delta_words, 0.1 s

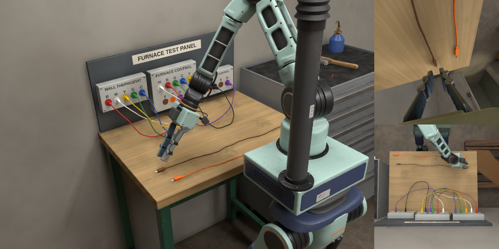R -124 716 1101, -50 82 -28, 48 0 -88, 21. Base. Camera 785, -3 48 88, 100 6 0

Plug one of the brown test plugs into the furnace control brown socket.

R left 1 down 4 tipaway 0 B500500500
